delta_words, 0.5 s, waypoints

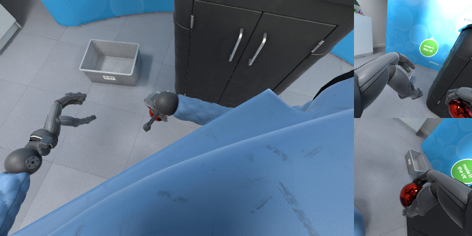R -74 658 280, 17 99 -4, -63 14 76, 73, tips 17 4 124, 28 93 125, 6 94 125, -14 44 56. L -302 533 243, 64 59 50, 51 16 -85, 62, tips 17 -7 123, 27 -86 125, 6 -86 125, -16 -87 121. Head -30 69. Camera 1246, 0 93 36, 100 0 0

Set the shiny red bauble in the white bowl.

R up 48 tipaway 0 close 14t498519499i500491500m500494500r500499500 L up 48 tipaway 0 close 1t500499500i500501500m500500500r500500500 E500499
